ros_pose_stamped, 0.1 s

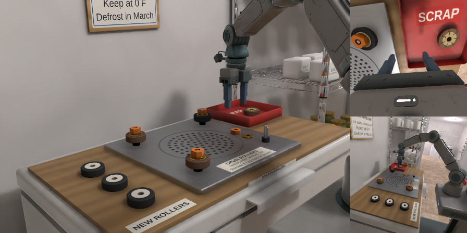R 618 -249 88, 1 0 -100, -2 -100 0, 70. Camera -137 674 381, 73 -63 -27, -66 -75 -4
pose: {position: {x: 0.6179, y: -0.2488, z: 0.0879}, orientation: {x: 1.000, y: -0.008, z: 0.004, w: 0.001}}
gripper: {position: 0.0698}

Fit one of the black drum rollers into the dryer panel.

pose: {position: {x: 0.6081, y: -0.1938, z: 0.0880}, orientation: {x: 1.000, y: -0.008, z: 0.003, w: 0.000}}
